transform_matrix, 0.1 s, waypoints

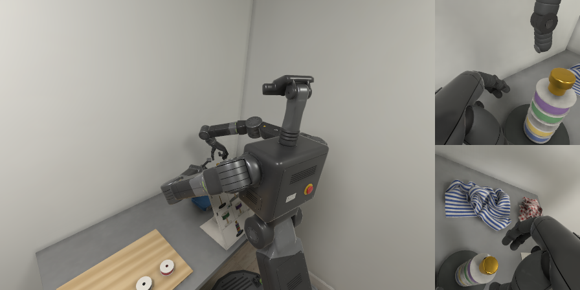R 550 -91 206, 0 1 -100, -27 -96 -1, 57, tips 15 11 124, 24 82 126, 6 83 125, -10 40 66, -21 39 59. L 561 -31 85, -4 -67 -74, -99 14 -7, 89, tips 15 5 124, 24 -99 126, 6 -99 125, -10 -40 66, -21 -39 59. Base. Camera -401 576 828, 75 -52 -41, -54 -84 6
right matrix: 0.962 -0.274 0.002 0.550 -0.274 -0.962 0.010 -0.091 0.000 -0.010 -1.000 0.206; gripper: 0.057; thumb: 0.015 0.011 0.124; index: 0.024 0.082 0.126; middle: 0.006 0.083 0.125; ring: -0.010 0.040 0.066; little: -0.021 0.039 0.059
left matrix: -0.153 -0.987 -0.044 0.561 -0.730 0.143 -0.669 -0.031 0.667 -0.070 -0.742 0.085; gripper: 0.089; thumb: 0.015 0.005 0.124; index: 0.024 -0.099 0.126; middle: 0.006 -0.099 0.125; ring: -0.010 -0.040 0.066; little: -0.021 -0.039 0.059
base: 0.000 0.000 0.000

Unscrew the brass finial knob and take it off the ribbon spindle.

right matrix: 0.961 -0.277 0.002 0.550 -0.277 -0.961 0.007 -0.093 0.000 -0.007 -1.000 0.203; thumb: 0.015 0.010 0.124; index: 0.024 0.083 0.126; ring: -0.010 0.040 0.065; little: -0.021 0.039 0.060
left matrix: -0.153 -0.987 -0.044 0.560 -0.730 0.143 -0.668 -0.031 0.666 -0.070 -0.742 0.085; gripper: 0.088; index: 0.024 -0.098 0.125; middle: 0.006 -0.098 0.125; ring: -0.010 -0.041 0.066
